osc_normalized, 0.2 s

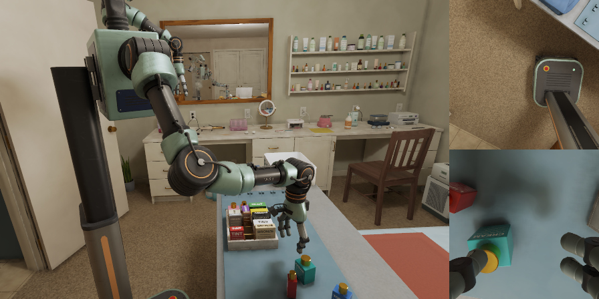R 390 -474 123, 0 1 -100, 26 97 1, 62, tips 0 -40 145, 12 39 146, -12 39 146. L 375 322 542, 0 0 -100, 0 -100 0, 126, tips 0 75 145, 12 -74 147, -12 -74 147. Base. Camera -119 -910 633, 50 81 -30, 85 -53 -3

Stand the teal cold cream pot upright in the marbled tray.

[0.033, -0.199, -0.049, 0.002, -0.009, 0.055, 0.01, 0.000, 0.000, 0.000, 0.000, 0.000, 0.000, 0.000, 0.000, 0.000, -0.001, -0.003, 0.001, 0.000, 0.000, 0.000, -1.00, 0.000, 0.000, 0.000, 0.000, 0.000, 0.000, 0.000, 0.000, 0.000, 0.000, 0.000, 0.000]
